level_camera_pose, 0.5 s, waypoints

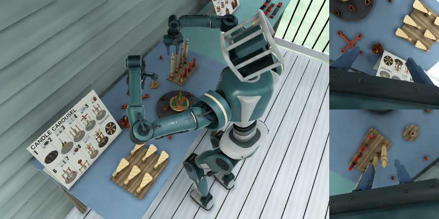R 51 1024 1270, 0 100 0, -95 0 -31, 46. L -126 935 831, 0 100 0, -29 0 -96, 110. Base. Camera 1249, 0 78 62, 100 0 0
R513756568500600500405500469046 L469734458500600500471500404110 B500500500

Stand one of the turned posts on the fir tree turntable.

R513767567500600500405500469032
